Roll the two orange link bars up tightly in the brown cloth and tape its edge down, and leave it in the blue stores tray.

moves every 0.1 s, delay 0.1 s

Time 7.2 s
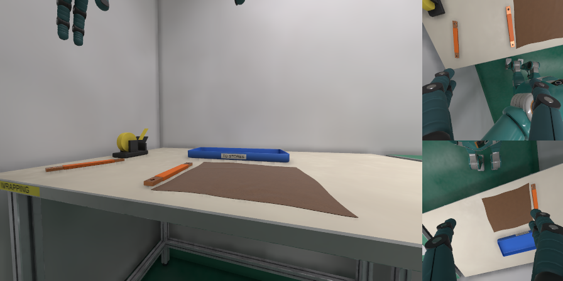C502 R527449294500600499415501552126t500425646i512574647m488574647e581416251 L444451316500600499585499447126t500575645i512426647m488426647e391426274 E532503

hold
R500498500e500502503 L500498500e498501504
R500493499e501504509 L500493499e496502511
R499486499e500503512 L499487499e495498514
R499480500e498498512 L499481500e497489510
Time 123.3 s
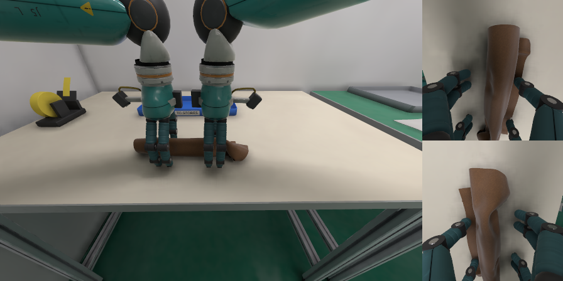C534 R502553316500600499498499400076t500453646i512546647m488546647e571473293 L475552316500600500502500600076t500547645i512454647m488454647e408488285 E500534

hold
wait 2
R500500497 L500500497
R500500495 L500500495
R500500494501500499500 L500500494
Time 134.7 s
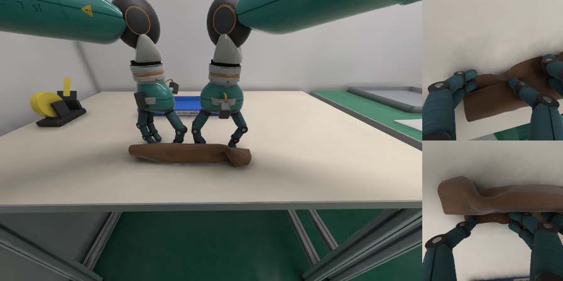C534 R504554322495600500400495492056t500463645i512536647m488536647e573476293 L471553323504600498590496456055t500537645i512465647m488464647e407483286 E500534

R502504495500486501500t500500501 L499504495499515499500m500501500
R502504495499485500500 L498504495499514499500i500499500
R502505495499485500500i500499500 L498505495499514499500
R502505495499485501500t500499501 L497504495499514499500
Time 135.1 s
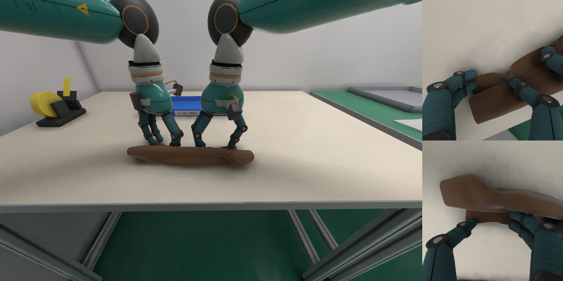C534 R505554321495600499404495472056t500464645i512537647m488536647e574476293 L471553322503600498579496439056t500538646i512465646m488465647e406482285 E500534

R503504495500485501500 L497504494498515500500
R503505496500486500500t500498501i500498500 L497505495498515500500t500498500
R503505496499486500500 L497505495499514500500
R502505496499488501500 L497505496499511500500
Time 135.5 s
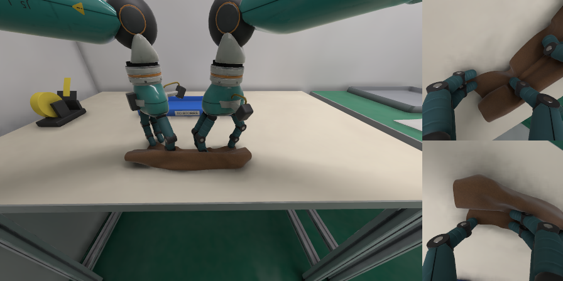C534 R505554319496600498412495454055t500464646i512537647m488536647e574476292 L470553320503600497564496424057t500539646i512464646m488465647e405482285 E500534

R502505498i500497499 L497505497499506500500m500499500
Lt500496499
R502505499499499500500t500497500i500498500
hold
Lt500497500m500499501
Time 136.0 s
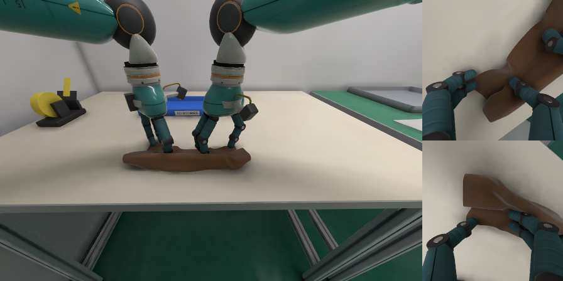C534 R506554318496600498415495447055t500464645i512535646m488536647e575476292 L470553319503600497559496419056t500538645i512464646m488465646e405481285 E500534

R501504500
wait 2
R502504499499497501500t500496501i500501500 L497505499498502500500t500496500
R502504498498493502500 L497505497497505500500m500498501
R503505497498490502500 L496505496497509500500
